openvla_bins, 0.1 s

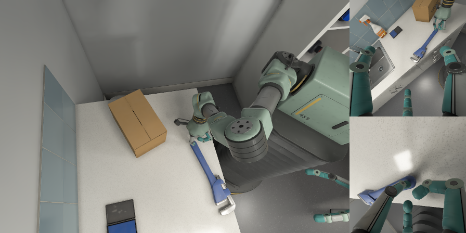R 88 120 927, -8 72 69, 59 -52 62, 9, tips 0 0 147, 16 9 108, -16 10 108. L 399 239 566, -82 20 53, 5 -91 42, 142, tips 0 82 147, 71 -41 147, -71 -41 147. Camera 909, 10 -41 -91

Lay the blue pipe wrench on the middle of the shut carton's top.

128 128 128 128 128 128 16 128 128 127 128 128 128 128 128 128 128 128 128 128 128 128 255 128 128 128 128 128 128 128 128 128
